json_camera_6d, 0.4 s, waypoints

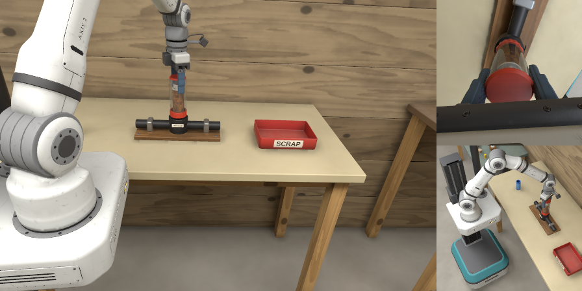R -135 -198 1037, -5 85 52, 41 49 -77, 56. Base. Camera 552, 5 -86 -52
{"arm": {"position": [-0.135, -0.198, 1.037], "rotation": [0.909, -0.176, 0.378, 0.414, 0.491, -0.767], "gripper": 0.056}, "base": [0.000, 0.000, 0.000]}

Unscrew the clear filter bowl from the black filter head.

{"arm": {"position": [-0.135, -0.198, 1.037], "rotation": [0.921, -0.150, 0.360, 0.385, 0.499, -0.776], "gripper": 0.067}, "base": [0.000, 0.000, 0.000]}
